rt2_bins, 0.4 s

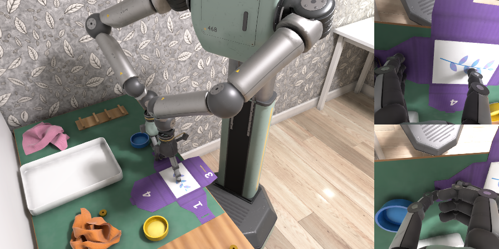R 284 -226 781, 6 12 -99, 40 90 14, 0, tips 0 0 145, 23 11 108, 0 12 109, -23 11 108. L 343 -113 780, 3 4 -100, 41 91 5, 126, tips 0 76 145, 23 -74 147, 0 -74 146, -23 -74 147. Base. Camera 982 449 1705, -62 -45 -64, -58 82 -2

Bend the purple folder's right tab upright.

0 128 129 125 128 128 128 255 128 127 128 128 128 128 128 128 128 128 128 128 128 128 128 128 128 128 0 128 128 128 128 128 128 128 128 128 128 128 127 128 128 128
